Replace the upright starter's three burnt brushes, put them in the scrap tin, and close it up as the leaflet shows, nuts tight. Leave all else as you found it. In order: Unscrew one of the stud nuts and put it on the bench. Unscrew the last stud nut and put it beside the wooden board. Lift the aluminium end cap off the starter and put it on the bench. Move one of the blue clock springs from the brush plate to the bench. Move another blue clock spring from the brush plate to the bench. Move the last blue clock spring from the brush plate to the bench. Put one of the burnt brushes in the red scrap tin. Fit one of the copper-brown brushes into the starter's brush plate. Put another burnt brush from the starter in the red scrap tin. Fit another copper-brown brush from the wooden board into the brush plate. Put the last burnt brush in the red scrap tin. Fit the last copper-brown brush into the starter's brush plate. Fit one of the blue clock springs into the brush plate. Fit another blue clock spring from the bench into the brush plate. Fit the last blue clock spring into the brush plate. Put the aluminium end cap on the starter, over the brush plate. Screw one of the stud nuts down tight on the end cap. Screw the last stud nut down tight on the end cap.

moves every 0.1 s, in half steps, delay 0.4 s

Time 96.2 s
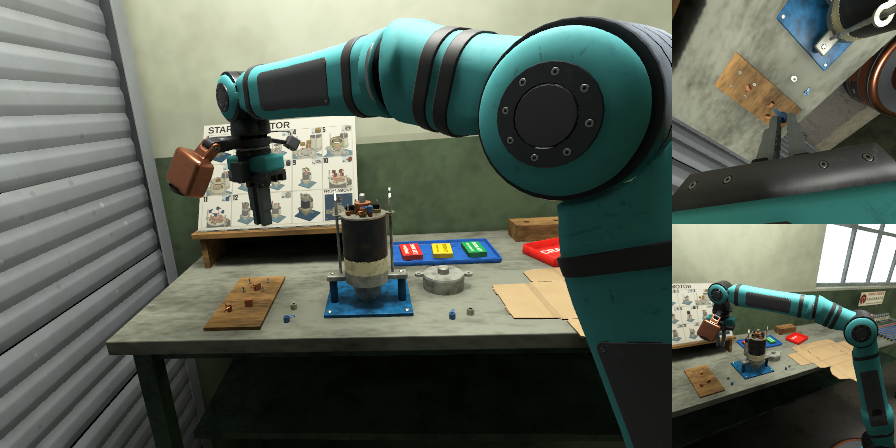C516 R456557433501600500574500433010

R407594513501516502500
R423588511500512500500
R443576509500510500500
R468562504
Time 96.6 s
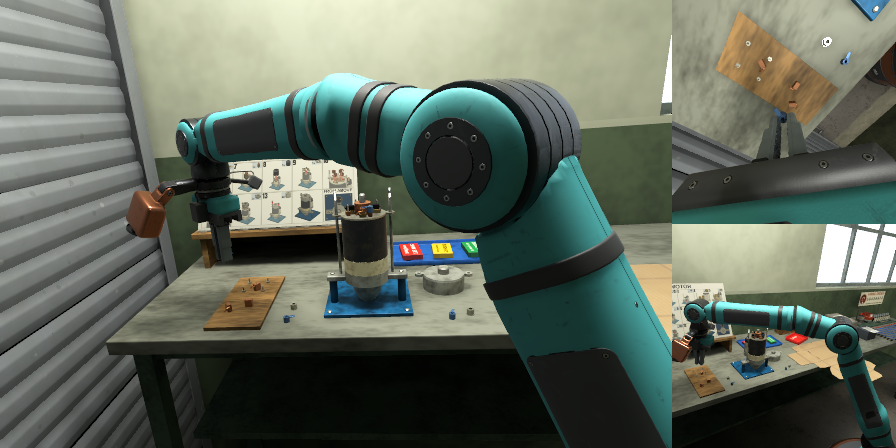C516 R437572435500600500566500425010

R487546501
R499532498
R502522499
hold
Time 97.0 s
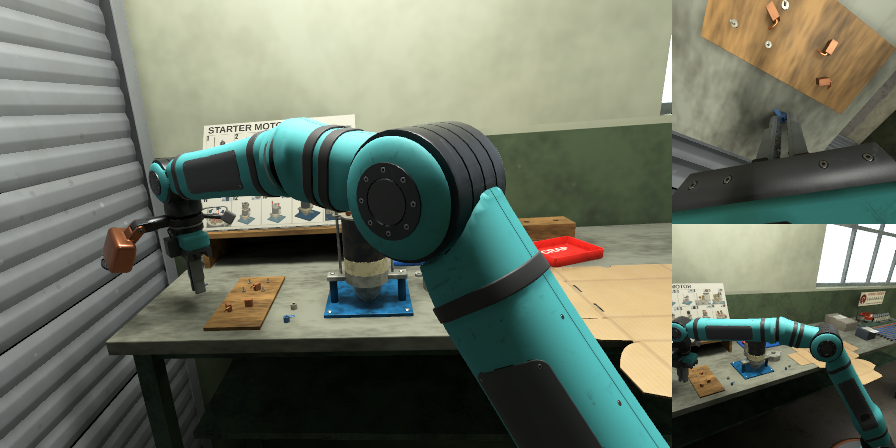C516 R422589437501600500559499419010

hold
hold
R503498498501500502510
R503496498501500502508
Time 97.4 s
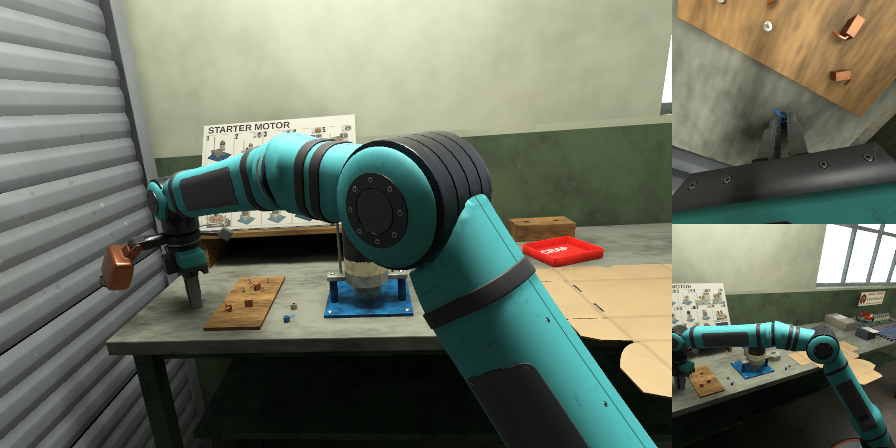C516 R420596438500600500558500419010

hold
R502492499
R502488499
R502480499
